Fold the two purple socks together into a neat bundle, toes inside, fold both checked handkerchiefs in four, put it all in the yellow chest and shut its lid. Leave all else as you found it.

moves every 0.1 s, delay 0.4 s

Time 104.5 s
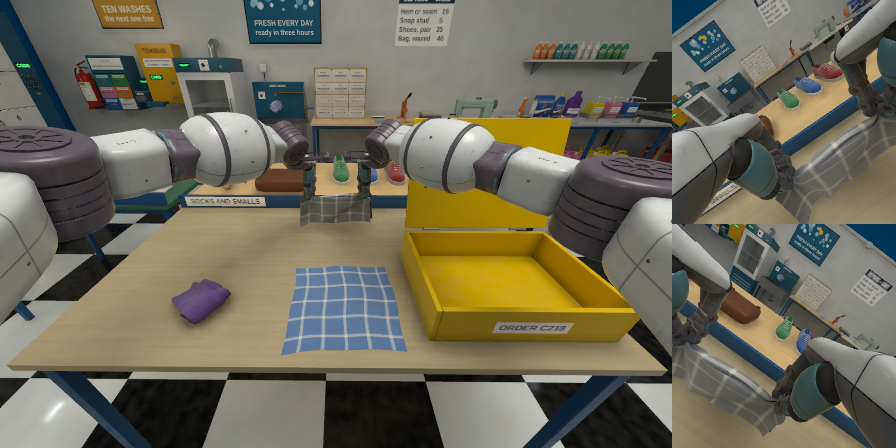C531 R528594456500599514494486599000t522546655i534561655m511562655e594541326 L476594455500599514496514401000t521454654i532440654m510438655e413533325 E500532

hold
hold
hold
hold
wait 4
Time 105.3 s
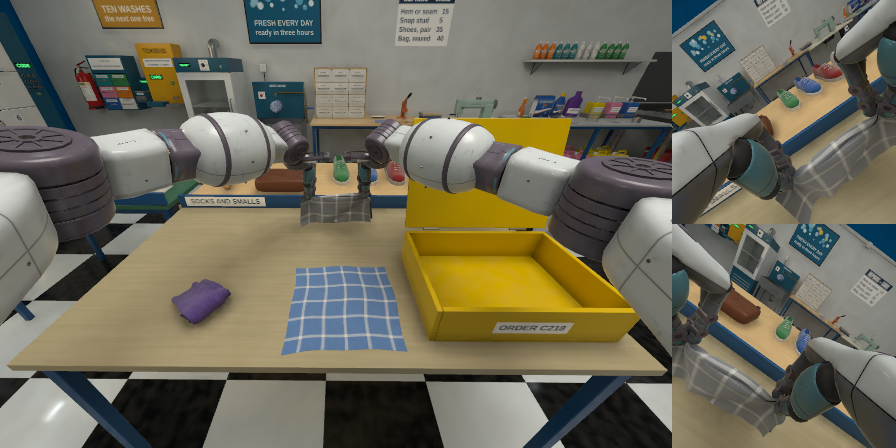C531 R528594456500599514494486599000t522546655i534561655m511562655e594541326 L477594455500599514496514401000t521454654i532440654m510438655e414533325 E500532

hold
hold
hold
hold
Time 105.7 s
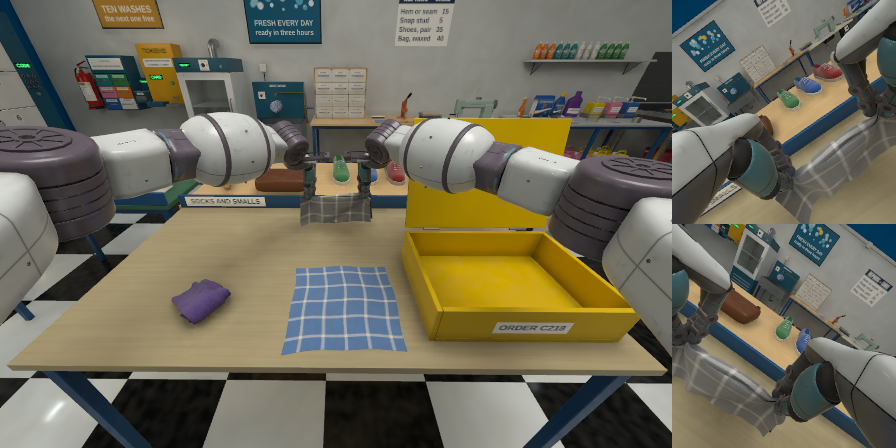C531 R528594456500599514494486599000t522546655i534561655m511562655e594541327 L477594455500599514496514401000t521454654i532440654m510438655e414533325 E500532

hold
hold
hold
hold
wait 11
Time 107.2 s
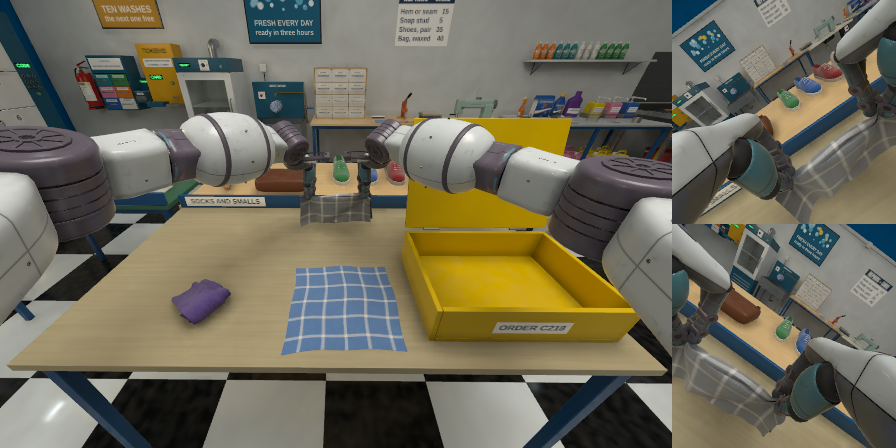C531 R528594456500599514494486599000t522546655i534561655m511562655e594541327 L477594455500599514496514401000t521454654i532440654m510438655e414533325 E500532

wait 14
R501506493502500500500 L500507493502499500500
R501514485504500500500 L500514485504499500500e482497493
R502521478505500500500 L500520478505500500500
R502523475505500501500 L500521475505501500500
R502526473505500501500e529511487 L500526472505500500500
R501527471505500500500 L500526471505500500500
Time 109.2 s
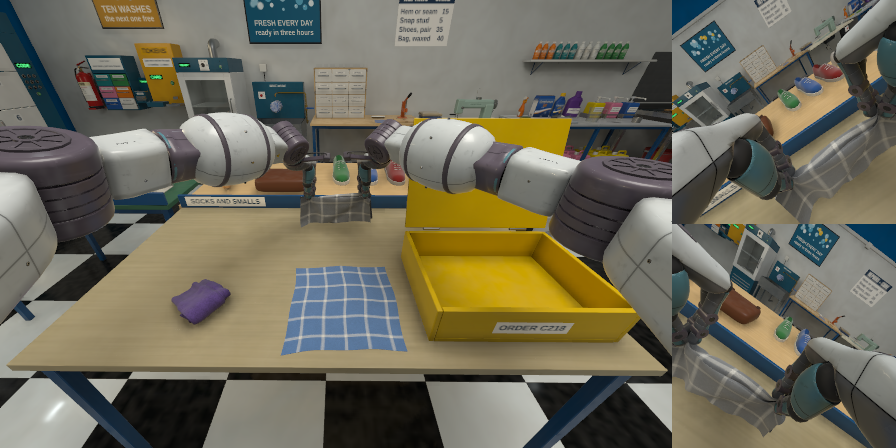C531 R528595455500599515494485599000t522546655i534561655m511562655e595542326 L477595454500599515496515401000t521454654i532440654m510438655e412533324 E500532

R500525470505500500500 L500525470505500500500
R500524469505500500500 L499523470505500500500
R501524469504500500500e522515486 L500524469504500500500
R501523469504499500500e521514486 L500523468504500500500
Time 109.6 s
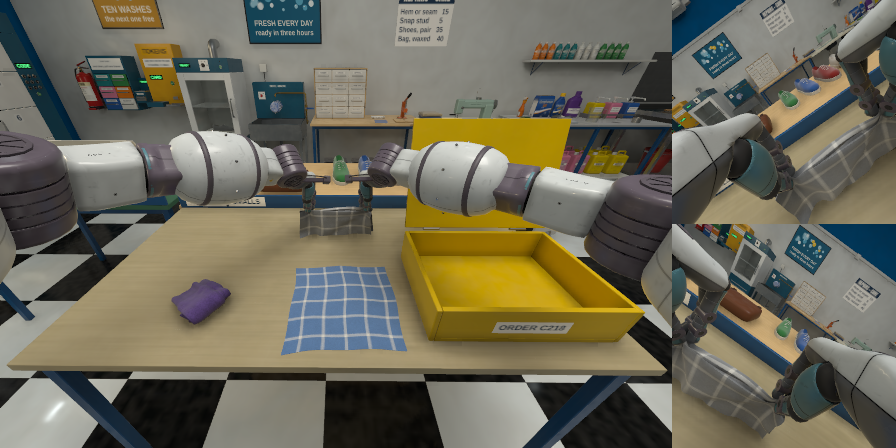C531 R528604445499597523494477597000t522546655i534561655m511562655e607546321 L477604445500597522496522403000t521454654i532440654m510438655e402534321 E500532

R500522468504499500500e518514487 L500521468504500500500
R500520468503500500500e517514487 L500521467503500500500
R500517470e514511489 L500516471
R500515474e512507491 L499515474
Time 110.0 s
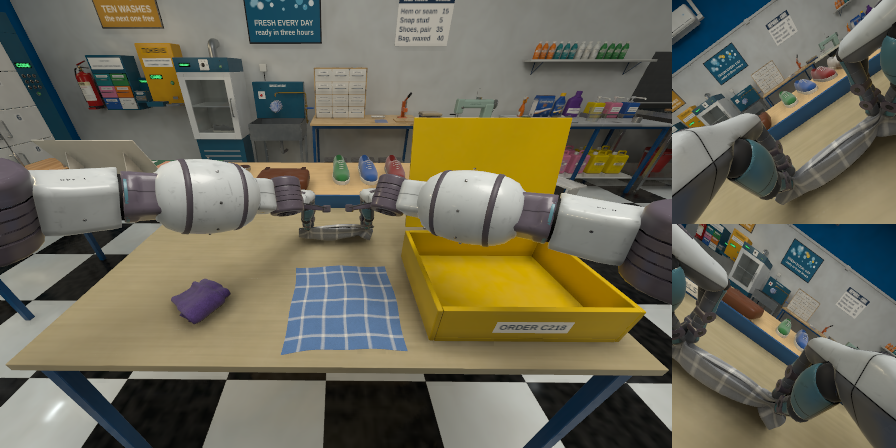C531 R529613432500595530494470595000t522546655i534561655m511562655e617552316 L477614432500596530496530405000t521454654i532440654m510438655e393539317 E500532

R500511480 L500511480
R500508486i496489495m496488493 L500509485t503473490
R500505492t502520492i498497498m497496495 L500505492t502482493i500503498m498504496
Rt501501497i500510500m499511499 Lt500500497i501489501m499489499
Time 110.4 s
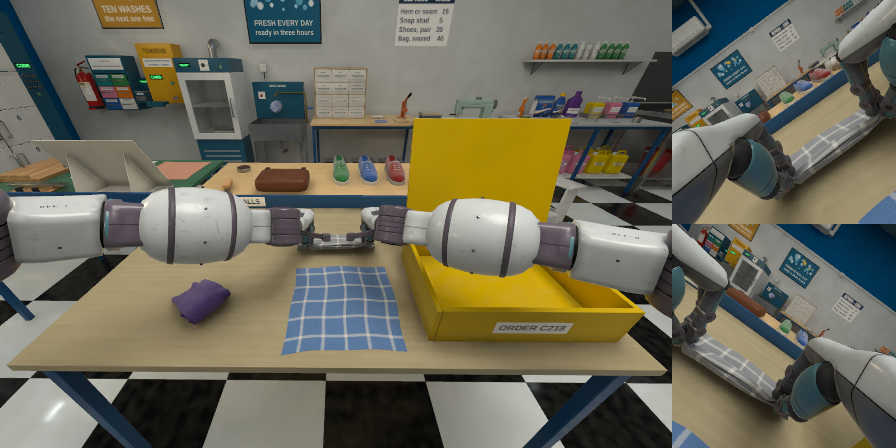C531 R529622420500594535494465594000t522546655i534561655m511562655e624558311 L477622419500594534496534406000t522454654i532440654m510438655e386545313 E500532

Rt500487499i501517501m501520501 Lt500513499i501480500m499481499
Rt500483500i500519500m501519501 Lt500518501i500482501m500482500
R500500500t500486501 Lt500514502i500487500m500488501
Rt500495500i500506499m500504500 Lt500506501
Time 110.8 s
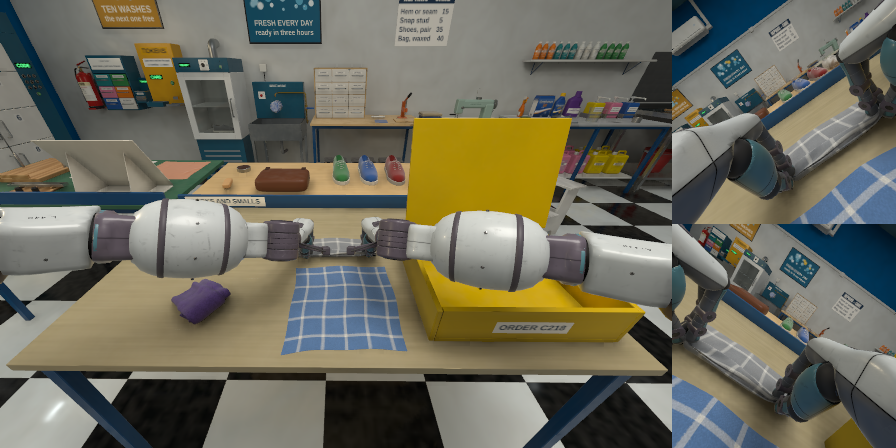C531 R529625413500594535494466594000t521547654i533563655m508562654e627560309 L477625412500594534496534406000t522453654i533439654m510438655e383547311 E500532

Ri500501500 Lt500504500m500499500
Lt499504500
Lt499504500
Lt499504501
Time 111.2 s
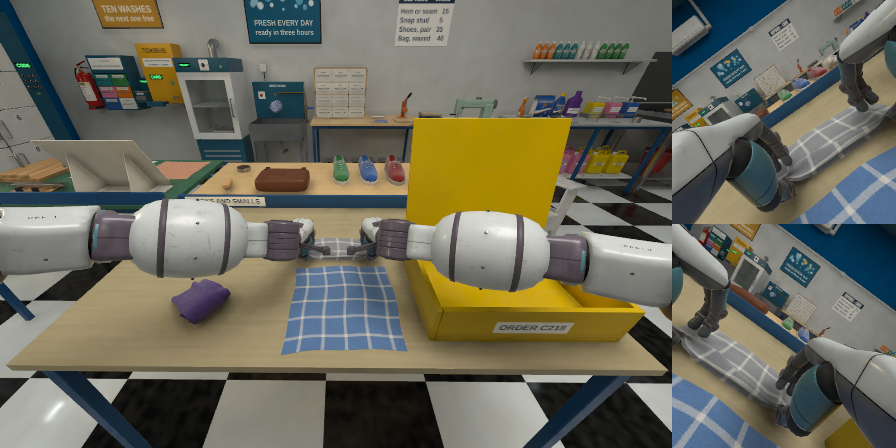C531 R529625413500594534494466594029t521533653i534582655m509583654e627560309 L477625412500594534496534406026t522464653i534419655m509418654e383547311 E500532

Lt500505501
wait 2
R500500489 L500501489
R500497477t500498500i500502500m500501500 L500498477t499507501i500498500m500498500
R501485470498500500500t500495500i500505500m500505500e513490491 L500486470498500500500t499512501i500495500m500494500e487488491
R500472470495500500500t500492500i500508500m500508500e512479493 L500474469495500500500t500516500i500492500m500491500e488477491
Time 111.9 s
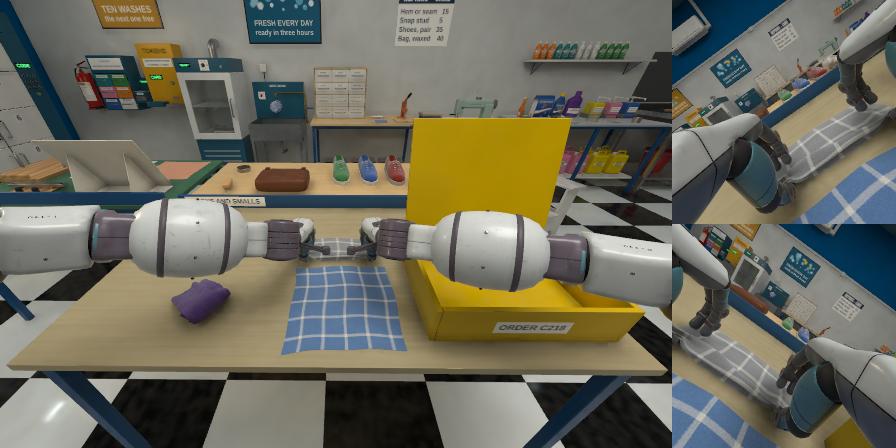C531 R529625413500594534494466594031t521532653i534583655m509584655e627560309 L477625412500594534496534406029t521466653i533417655m509417654e383546311 E500532

R502467468491500500500t500490500i500510500m500510500e512474493 L502467467492500500500t501510500i500490500m500490500
R503472463489500500500t500489500i500511500m500511500e512476492 L503471462489500500500t501507500i500489500m500490500
R506481457489500500500t500491500i500509500m500509500e515481488 L504481457488500500500t500503500i500492500m500492500
R506492452489500499500e515488487 L505491452489500500500
